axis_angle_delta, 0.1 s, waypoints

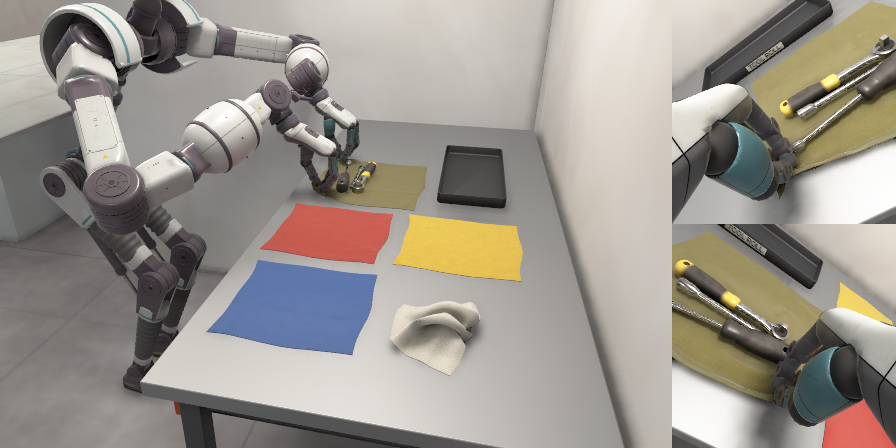R 668 -147 888, -1 1 -100, 100 2 -1, 0, tips 23 57 149, 32 67 153, 6 67 153. L 668 95 889, 0 -1 -100, -100 0 0, 0, tips 21 -59 149, 31 -68 154, 6 -62 151. Base. Camera 1040 -1446 1435, -22 87 -44, 97 24 0

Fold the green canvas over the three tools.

right position: 0.2 0.0 1.1; rotation: -0.08 1.00 -0.01 1.5; thumb: 0.3 2.2 -1.1; index: -0.3 -1.8 -0.8; middle: 0.1 -0.7 -0.3
left position: 0.2 0.0 1.0; rotation: -0.09 -1.00 0.01 0.8; thumb: 0.4 -2.1 -1.0; index: -0.1 2.0 -0.9; middle: 0.0 0.3 -0.2
base: 0.0 0.1 0.0
